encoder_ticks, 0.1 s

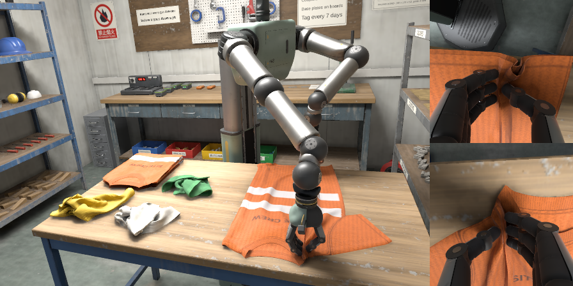R joints 69 29 -136 14 -46 44 -105, 593 -555 817, -1 0 -100, -89 -45 1, 8, tips 0 -11 142, 23 14 145, 0 15 145, -23 14 145. L joints 78 -4 -124 98 -58 -16 38, 326 -45 817, -1 -1 -100, 89 46 -1, 6, tips 0 9 142, 23 -13 145, 0 -14 145, -23 -13 145. Torso joints 850. Base. Camera 1010 -1290 1449, -68 66 -33, 71 70 -8
2828,2383,499,2212,1522,2546,850,8,0,-11,142,23,14,145,0,15,145,-23,14,145,2936,2005,636,3165,1389,1867,2481,6,0,9,142,23,-13,145,0,-14,145,-23,-13,145,850,0,0,2048

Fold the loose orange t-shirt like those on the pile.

2826,2382,492,2211,1531,2552,859,25,0,-23,145,23,21,147,0,21,147,-23,22,147,2934,2004,635,3162,1390,1867,2480,26,0,23,145,23,-21,147,0,-21,147,-23,-21,147,849,0,0,2048
